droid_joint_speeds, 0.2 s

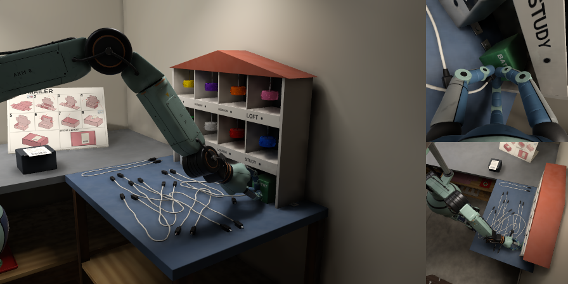R joints 22 61 81 -45 -35 88, 725 -200 43, 86 7 -51, 32 -84 43, 5, tips 0 -13 146, 4 2 145, -12 6 145. Torso joints 288. Base. Camera -17 -975 454, 58 78 -24, 80 -59 1

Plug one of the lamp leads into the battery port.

[-0.10, -0.04, 0.12, 0.58, 0.05, -0.35, 1.00, 0.000, 0.000, 0.000, 0.000, 0.000, 0.000, 0.000, 0.000, 0.000, 0.000, 0.000, 0.000, 0.00]
